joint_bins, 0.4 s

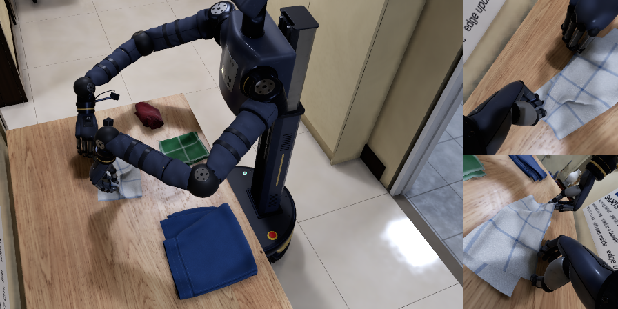R joints 66 21 -72 67 91 -58 -57, 616 -16 825, 16 3 -99, 1 100 3, 38, tips 15 20 124, 21 74 125, 4 73 125, -12 74 121, -28 76 109. L joints 70 38 -72 87 67 -85 37, 563 187 864, -43 7 -90, -89 15 43, 0, tips 14 -44 124, 23 -51 126, 3 -48 126, -12 -47 122, -28 -49 109. Torso joints 654. Base. Camera 552 1165 2046, -25 -62 -74, -95 31 6

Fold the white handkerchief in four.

125 126 128 124 128 130 124 101 128 128 128 128 128 128 128 128 128 128 128 128 128 128 128 128 128 128 128 128 128 128 0 128 128 128 128 128 128 128 128 128 128 128 128 128 128 128 128 128 128 128
